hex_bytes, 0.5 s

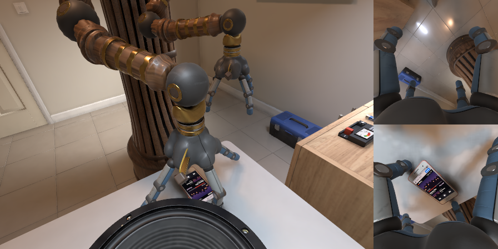R -12 440 363, 0 100 0, -54 0 84, 153, tips 0 -87 178, 144 0 160, 0 86 179, -143 0 161. L 142 399 740, 0 100 0, -87 0 -50, 195, tips 0 110 179, 110 0 179, 0 -110 179, -110 0 179. Camera 460, -5 56 82, 100 8 0

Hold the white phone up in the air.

7FE80082380080080052180089B80080B7FF7F08017617FF80580080D800800800800800800000800800800800800800800800800800800800
